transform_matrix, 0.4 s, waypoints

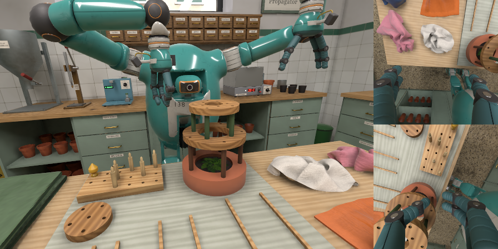R 348 -122 1069, -2 1 -100, -94 -35 2, 22, tips 0 -20 145, 12 20 146, -12 19 146. L 370 337 1157, 0 0 -100, 0 -100 0, 126, tips 0 75 145, 12 -74 147, -12 -74 147. Base. Camera 900 -151 1160, -94 17 -30, 19 98 -4
right matrix: 0.349 -0.937 -0.020 0.348 -0.937 -0.350 0.007 -0.122 -0.014 0.017 -1.000 1.069; gripper: 0.022; thumb: 0.000 -0.020 0.145; index: 0.012 0.020 0.146; middle: -0.012 0.019 0.146
left matrix: 1.000 0.000 0.002 0.370 0.000 -1.000 0.003 0.337 0.002 -0.003 -1.000 1.157; gripper: 0.126; thumb: 0.000 0.075 0.145; index: 0.012 -0.074 0.147; middle: -0.012 -0.074 0.147
base: 0.000 0.000 0.000

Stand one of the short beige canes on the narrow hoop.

right matrix: 0.350 -0.936 -0.029 0.345 -0.937 -0.350 -0.001 -0.168 -0.009 0.028 -1.000 0.997; gripper: 0.006; thumb: 0.000 -0.013 0.144; index: 0.012 0.013 0.145; middle: -0.012 0.014 0.145
left matrix: 1.000 0.000 0.003 0.370 0.000 -1.000 0.004 0.337 0.003 -0.004 -1.000 1.157
